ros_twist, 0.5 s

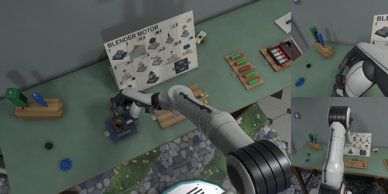R 643 139 957, -8 70 -71, 99 10 -2, 0, tips 24 53 154, 27 76 157, 9 64 89, -14 61 79, -31 59 72. Base. Camera 298 199 1928, 34 -20 -92, -49 -87 0

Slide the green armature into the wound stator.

twist: {linear: {x: -0.002, y: 0.002, z: -0.033}, angular: {x: 0.00, y: 0.01, z: 0.01}}
gripper: {position: 0.000}
thumb: {thumb_x: 0.000, thumb_y: 0.000, thumb_z: 0.000}
index: {index_x: 0.000, index_y: 0.000, index_z: 0.000}
middle: {middle_x: 0.000, middle_y: 0.000, middle_z: 0.000}
ring: {ring_x: 0.000, ring_y: 0.000, ring_z: 0.000}
little: {little_x: 0.000, little_y: 0.000, little_z: 0.000}
cmd_vel: {linear: {x: 0.000, y: 0.000}, angular: {z: 0.000}}
